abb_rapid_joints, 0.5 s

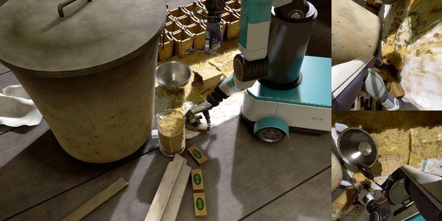R joints 49 59 -91 108 60 -21 139, 319 -105 226, 3 95 -30, -10 -30 -95, 0, tips 16 42 121, 24 54 121, 7 55 122, -8 29 64, -17 31 56. L joints 21 14 -62 56 -55 -61 89, 321 178 20, 0 50 -87, -100 0 0, 88, tips 15 9 122, 24 -94 122, 6 -94 124, -8 -29 64, -17 -31 57. Torso joints 5. Camera 182 1193 1204, 18 -67 -72, -98 -22 -4
T_ROB_R: MoveAbsJ [49.1,58.9,-91.0,107.6,60.3,-20.7,139.4], vmax, fine, tool0;
T_ROB_R: g_MoveTo 0.0;
T_ROB_R: Set_thumb [15.7,41.5,121.0];
T_ROB_R: Set_index [24.5,53.9,120.6];
T_ROB_R: Set_middle [6.9,55.4,122.3];
T_ROB_R: Set_ring [-7.9,29.0,64.0];
T_ROB_R: Set_little [-17.2,30.9,56.3];
T_ROB_L: MoveAbsJ [21.0,14.4,-61.8,56.2,-54.6,-61.3,89.2], vmax, fine, tool0;
T_ROB_L: g_MoveTo 87.9;
T_ROB_L: Set_thumb [14.9,8.7,121.8];
T_ROB_L: Set_index [24.4,-94.5,121.7];
T_ROB_L: Set_middle [6.0,-93.9,123.5];
T_ROB_L: Set_ring [-7.7,-29.0,63.9];
T_ROB_L: Set_little [-17.3,-30.9,56.7];
Set_torso [5.4];

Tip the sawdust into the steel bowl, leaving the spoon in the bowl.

T_ROB_R: MoveAbsJ [48.9,59.0,-90.9,107.6,60.0,-20.6,139.6], vmax, fine, tool0;
T_ROB_R: Set_thumb [17.2,51.7,116.6];
T_ROB_R: Set_index [21.8,45.8,117.9];
T_ROB_R: Set_middle [5.9,52.0,120.6];
T_ROB_R: Set_ring [-8.2,29.2,63.1];
T_ROB_R: Set_little [-17.0,31.0,57.4];
T_ROB_L: MoveAbsJ [21.0,14.4,-61.9,56.2,-54.7,-61.3,89.2], vmax, fine, tool0;
T_ROB_L: g_MoveTo 72.7;
T_ROB_L: Set_thumb [17.0,-6.8,123.8];
T_ROB_L: Set_index [23.2,-82.2,123.4];
T_ROB_L: Set_middle [6.0,-93.7,123.5];
T_ROB_L: Set_ring [-7.9,-29.2,62.5];
T_ROB_L: Set_little [-16.7,-31.0,57.5];
